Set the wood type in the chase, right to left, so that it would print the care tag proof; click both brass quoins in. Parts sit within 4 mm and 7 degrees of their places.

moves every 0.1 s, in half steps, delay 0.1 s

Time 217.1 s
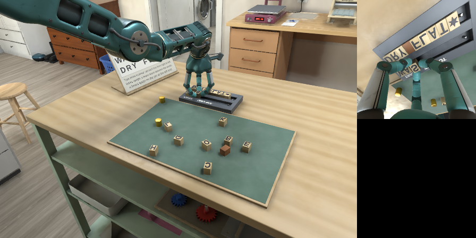C534 R513614464500600500494500400021t500479652i513507650m481511652e467543400

R498506501
R493502504
R493500504
hold
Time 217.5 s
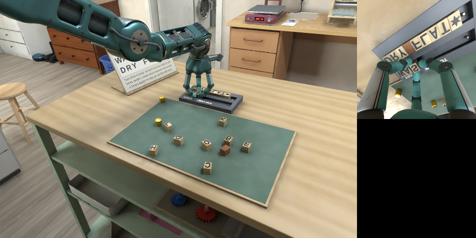C534 R512615464500600500494500400021t500479652i513507650m481511652e467543400

R498500501
hold
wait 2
Rt500502499m503498499
Rt500501500m501500500
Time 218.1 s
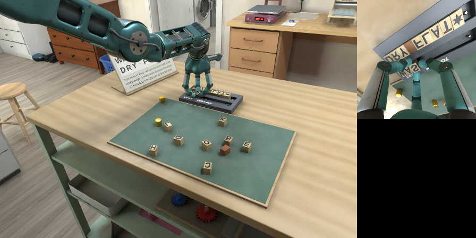C534 R512615464500600500494500400021t500479652i513507650m481511652e466543400

Rt500499500i501501500m499500500
Rt500498500i502501500m499501500
Rt500498499i503502500m498501499
Ri502501500
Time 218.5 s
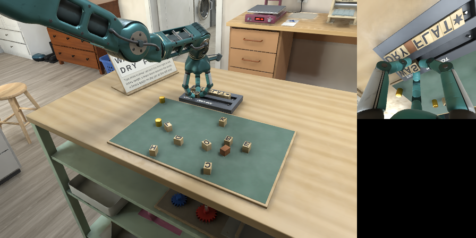C534 R512615464500600500494500400024t500478653i513508650m480512653e466543400

Rt500499500
Ri503502501
Rt500499501i504503502
R500496500i505503502
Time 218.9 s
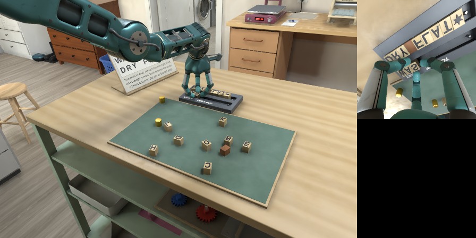C534 R512615464500600500494500400028t500476652i516509650m479512652e466543400

Rt500497500i505503501m498501500
Ri504502501
hold
hold
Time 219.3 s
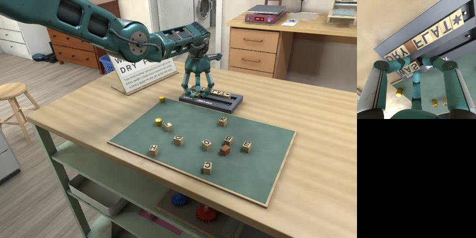C534 R512615464500600500494500400035t500474652i522512652m477513652e466544400

R500496500
R500490500
R500484500
R500476500
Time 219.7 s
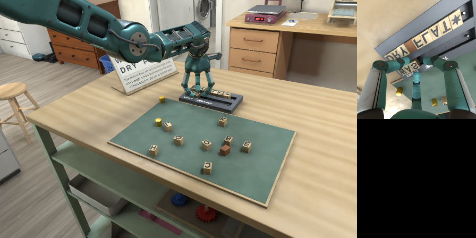C534 R512614464500600500494500400036t500473652i522513652m477513652e466544399

R495476492500498500500i501501500
R486484478498494504500
R477494453497488507500
R471496426500482507500
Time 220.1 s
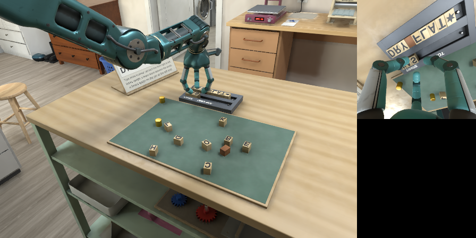C534 R510609462499600500496500400037t500473652i523513652m477513652e464548397

R461498402503478508500
R451498387502476506500
R445500378500478504500
R443502375501478502500
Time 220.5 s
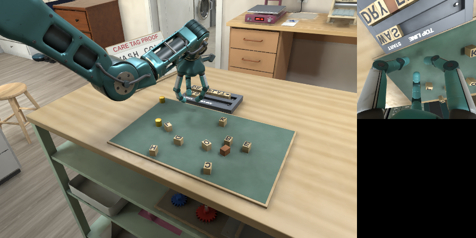C534 R502608443495600501511501401037t500473652i524514652m477513652e457562383

R439504372499480498500
R436504370498484497500
R435504373498488497500
R434504378498490497500
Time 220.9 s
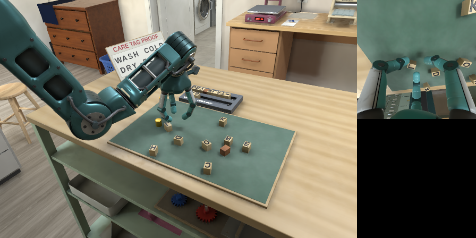C534 R489609415497600501525502403037t500473652i524514652m477513652e443574365

R441504397496494498500
R456504424496500498500
R474506448499504498500
R489508472500506500500
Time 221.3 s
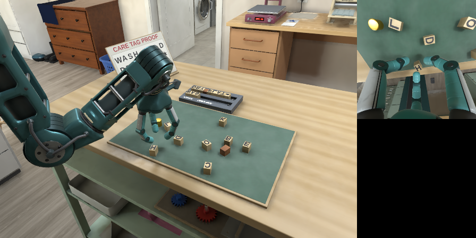C534 R477609393500600500529500404037t500473652i524514652m477513652e427578353

R497508488500506500500
hold
hold
R500502500
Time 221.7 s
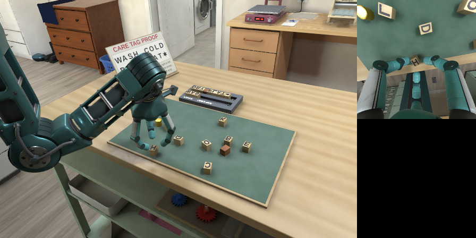C534 R475611389501600501525501403037t500473652i524514652m477513652e422579351

hold
hold
hold
R502508499
R502518499498500501500
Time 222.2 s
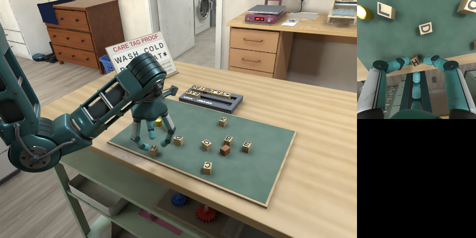C534 R475611389500600500525500403037t500473652i524514652m477513652e422579351

R502522499
R500520500
R500518500
R500512500t500502500i498499500m501499500
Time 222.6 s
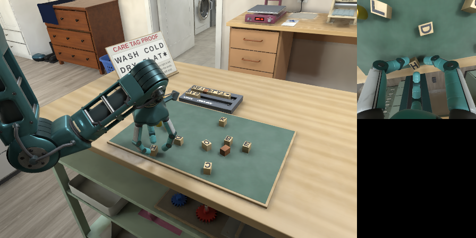C534 R476615389500600500525500403037t500473652i524514652m477513652e422579351

R500506500t500508500i493496500m506496500
Rt500504500i498499500m502499500
Rt500504499i494497498m505497499
Rt500503499i495497498m506497498
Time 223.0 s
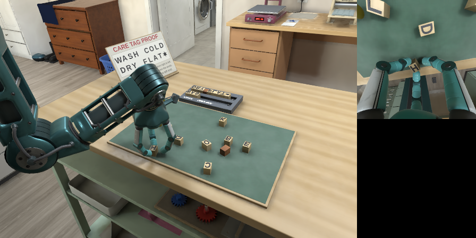C534 R476617389500600500525500403029t500478652i520511652m480512652e421579350

Rt500504498i495497498
R500498500
R500490500t500504499
R500480500t500504499i499499500
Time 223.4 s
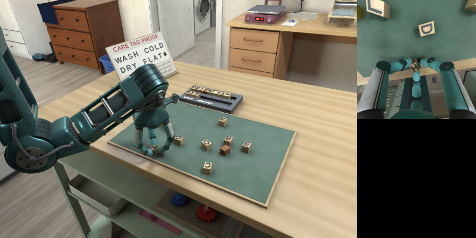C534 R476617389500600500525500403023t500479652i515509650m481511652e421579350

R500470500
R501464502
R507470515500498500500
R516478532500496500500
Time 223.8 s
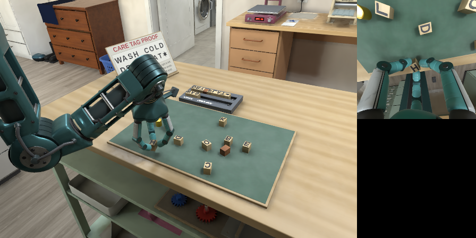C534 R476611389500600500525500403022t500479652i514508650m481511652e423579351

R538486563501498502500
R562490593502502503500
R572494613503506505500
R573496622503508505500
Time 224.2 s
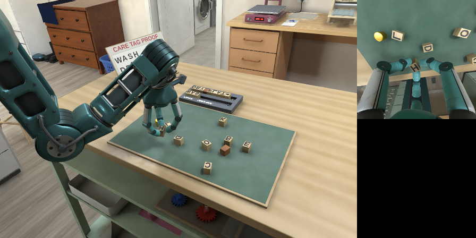C534 R483607402499600500526501403022t500479652i514508650m481511652e435577358

R570498624502512506500
R567498623500516504500
R565500620500518500500
R563504616501520497500
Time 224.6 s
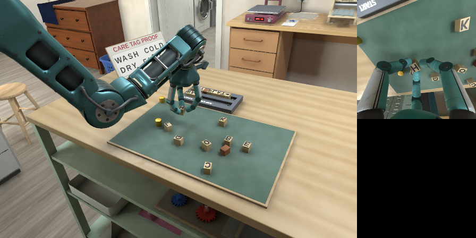C534 R499607428494600500518501402022t500479652i514508650m481511652e453567374

R557506611501520494500
R549506599500520493500
R540506577500518493500
R531506556500514493500
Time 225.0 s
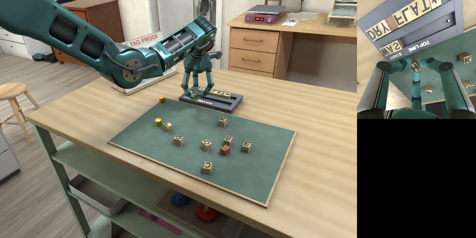C534 R511608452496600500503500400022t500479652i514508650m481511652e465553391

R523506535501510494500
R513506520501506494500
R507506507
hold
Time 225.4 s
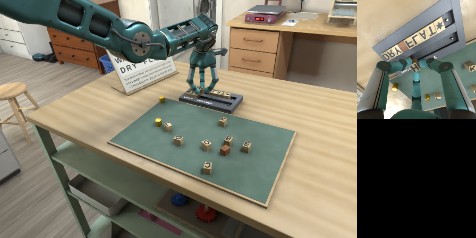C534 R516609461499600499496499400022t500479652i514508650m481511652e469543398

R500502500502500499500
R500502500
hold
hold
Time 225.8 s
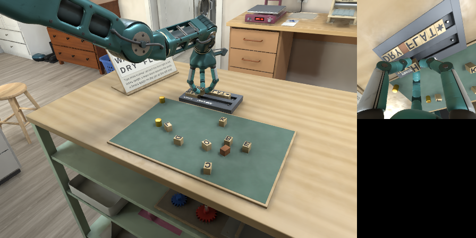C534 R516609461500600500495500400022t500479652i514508650m481511652e468543398

hold
R502504499
R503506498
R503508501
R501510502
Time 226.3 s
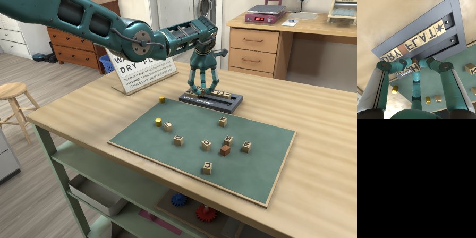C534 R517610461500600500495500400022t500479652i514508650m481511652e469543398

R500510500
R500510500
R500510500m504496499
R500510500m504496499
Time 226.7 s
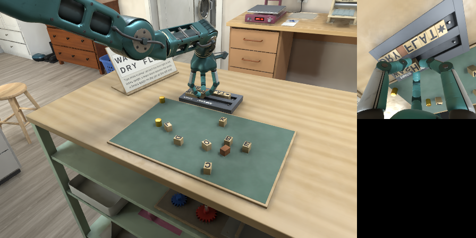C534 R517613461500600500495500400022t500479652i514508650m481511652e469542399

R500512500m504496498
R500512500m504496498
R497510502t500502499m505496497
R494506506m505495497
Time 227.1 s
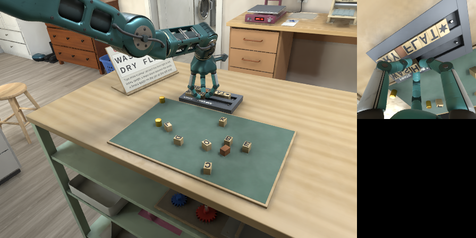C534 R517615461500600500495500400022t500480652i514508650m481511652e470541399

R494502506m505496498
Rt500503499m504496498
R498498501m504496498
Rt500502500i501501501m503497499
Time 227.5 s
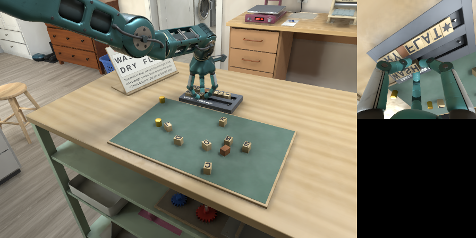C534 R516615462500600500495500400022t500479652i514508650m481511652e469541399

Rt500502499m503497499
Rm503497499
Rm503497499
Rt500501500m501498500
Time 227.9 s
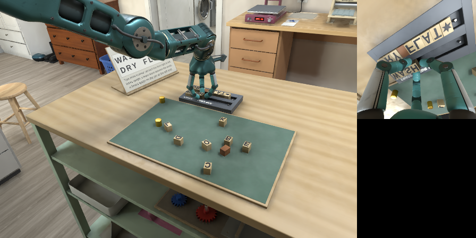C534 R516615462500600500495500400023t500479652i515508651m481511652e469541399

Rt500500501m500500499
Rt500499500m499500500
Rt500498500i502501500m499501500
Rm498501500
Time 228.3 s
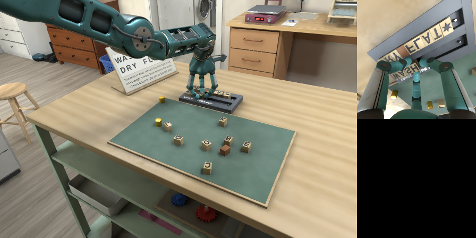C534 R516615462500600500495500400025t500478653i515508651m480512652e469541399

Ri502501500
Rt500499500i503502500
Ri503502501m501499500
Rt500499500i504502501m500500501
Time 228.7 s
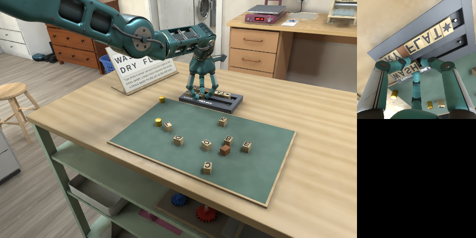C534 R516615462500600500495500400030t500476653i518510651m478512652e469541399

R500496500
Rt500498500i504502501m498501500
Rt500498500
hold
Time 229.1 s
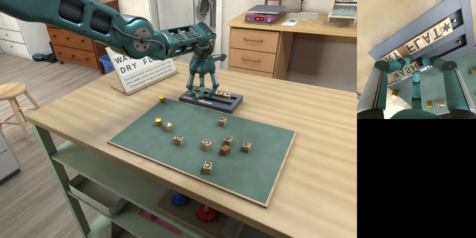C534 R516615462500600500495500400034t500475653i521512652m478513653e469541399

hold
Rt500499500
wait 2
R500498500t500498500
R500488500e501486502
R500472500e501468502
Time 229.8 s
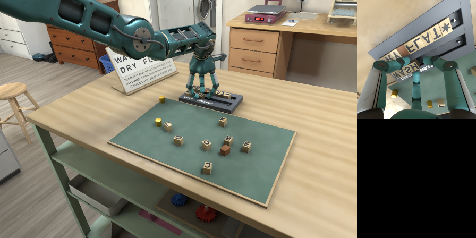C534 R516614462500600500495500400037t500473652i523513653m477513652e469542399

R500456500t500501500e500458500
R497450499t500501500e499458498
R497450499e499458498
R500454500e500456500
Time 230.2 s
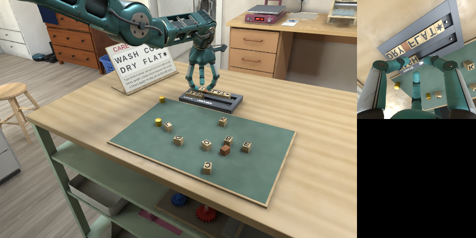C534 R516605462500600500495500400036t500473652i523513653m477513652e469534399

R500468500e504454502
R500484500
hold
R500502500
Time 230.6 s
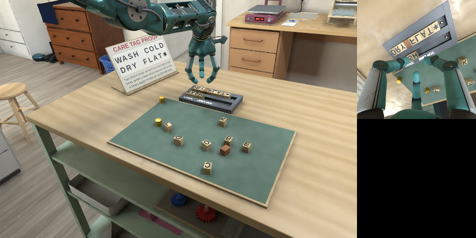C534 R516599462500600500495500400036t500473652i523513653m477513652e469525399

hold
hold
R500500486499494503500i501501500m499500500
R503504465498488504500
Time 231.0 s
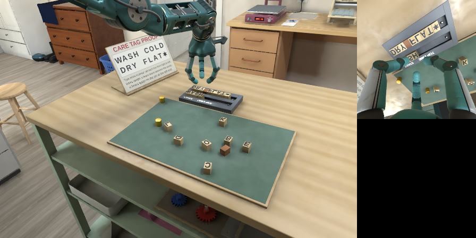C534 R516599462500600500496500400037t500473652i523513653m477513652e469526399

R510510434493478504500
R516514407492470505500
R521518389494464506500
R519520381496462505500
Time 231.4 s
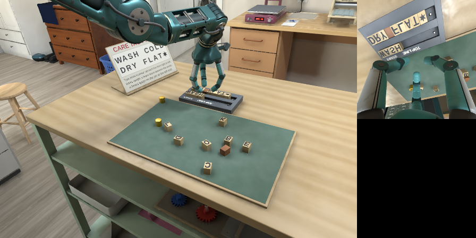C534 R518602446497600495514496401038t500473652i524514653m476514652e471530392

R515518379498462504500
R514518377499462503500
R513518375501464502500
R511518376503466501500
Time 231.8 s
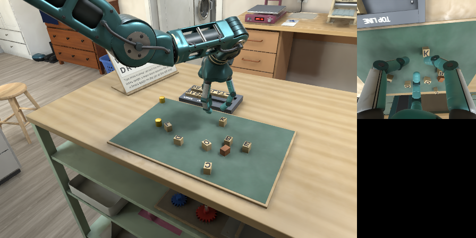C534 R522606419497600494542496409038t500473652i524514653m476514652e472538378

R509516380506470501500
R504516388507474500500
R503512408506482498500
R503508434503488498500
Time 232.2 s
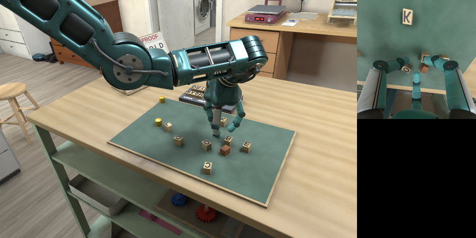C534 R523609394498600499560501420038t500473652i524514653m476514652e471543365

R504506462499492498500
R503506482
R503504493
R502502496
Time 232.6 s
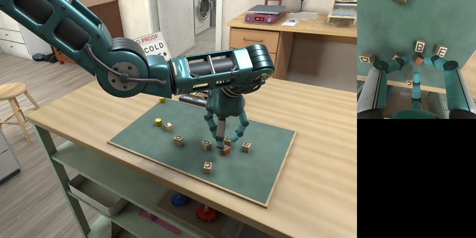C534 R523610387499600500564500423038t500473652i524514653m476514652e471545360

hold
R500500500
hold
hold
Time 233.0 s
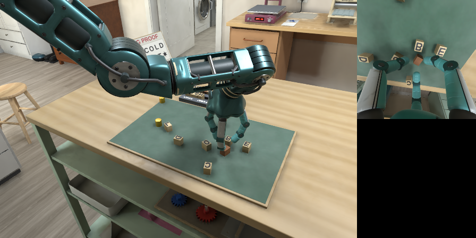C534 R524611386499600500564500423038t500473652i524514653m476514652e471544360

hold
R498512504502500499500
R494524506t500503500i497498500m502499500
R495526503t500508500i492495500m507496500
R498522501t500501499i498499499m502499499
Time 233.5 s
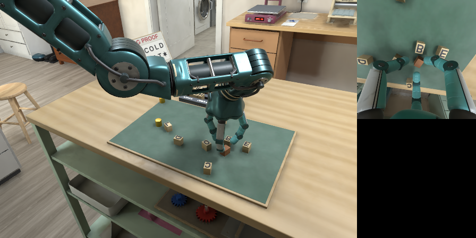C534 R523613387500600500564500423037t500474652i523513653m477513652e471545360

R500516500t500505498i494496497m507496497
R500510500t500504500i499500500m500500501
R500506500t500503501i501501501m498501501
R500504500500502500500t500502501
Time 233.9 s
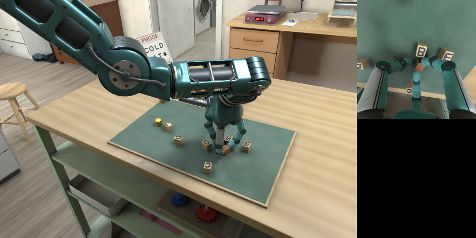C534 R523617387500600500564500423026t500480651i519511652m481511652e471544360

Rt500500499i497499499m503498499
Rt500503498i493496497m508496497
hold
R500498500
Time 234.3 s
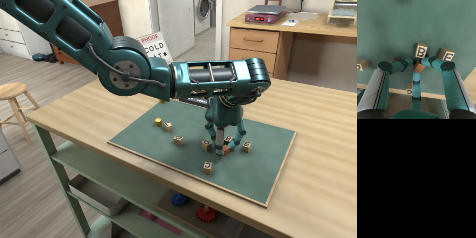C534 R523617387500600500563500423024t500482651i518511652m481511652e472544360

R500490500t500501500
R499480498
R499470498
R499464503498498501500
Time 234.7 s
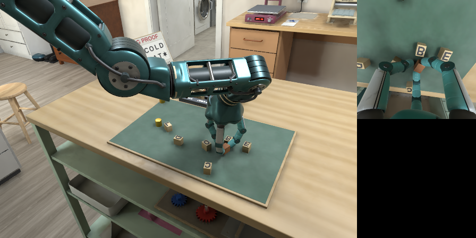C534 R523615387500600500563500423022t500484651i518510652m481511652e471545360

R500470512497492507500
R503476524495482510500
R513478546495458503500
R523474569497436492500
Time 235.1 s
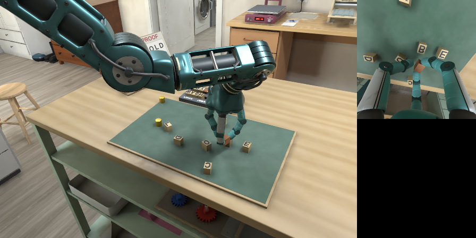C534 R523609389496600498568501427022t500484651i518510652m481511652e474542363

R525468584499422484500
R524462589501412480500
R518460591505406478500
R512458590506404480500
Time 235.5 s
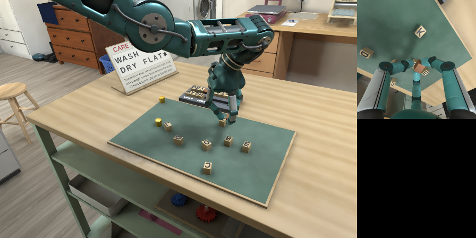C534 R529602406508600498596492474022t500484651i518510652m481511652e482528377

R505458585505400482500
R500458581505396485500
R489460576502394489500
R482458571497392492500
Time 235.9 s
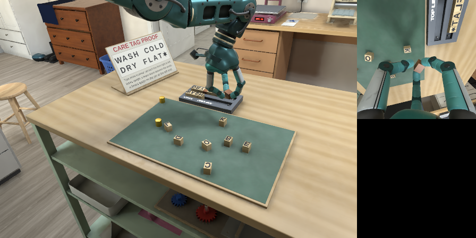C534 R531593425518598513586479546022t500484651i518510652m481511652e482518391

R477456565494392494500
R474456559490392495500
R473458558487390494500
R476458558486390493500
